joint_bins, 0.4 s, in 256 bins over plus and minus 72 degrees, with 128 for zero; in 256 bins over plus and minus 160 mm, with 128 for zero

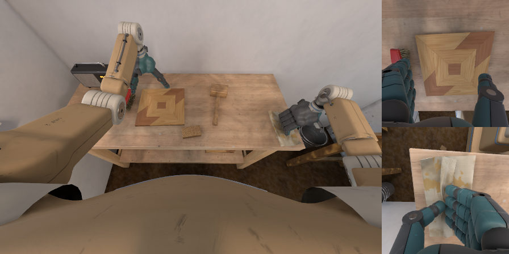R joints 15 47 67 -131 89 76, 454 -570 908, 0 6 -100, -4 100 6, 0, tips 0 -13 180, 43 11 183, 14 11 183, -14 11 183, -43 11 183. L joints 50 13 58 15 -107 98, 653 241 1036, 0 0 -100, 0 -100 0, 156, tips 0 97 180, 43 -93 183, 14 -93 183, -14 -93 183, -43 -93 183. Torso joints 691. Camera 86 -2 1571, 48 1 -88, 1 -100 0

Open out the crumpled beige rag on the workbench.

128 128 127 128 128 128 0 128 133 128 128 123 128 128 123 128 128 123 128 128 123 128 128 128 128 128 128 128 255 128 128 128 128 128 128 128 128 128 128 128 128 128 128 128 128
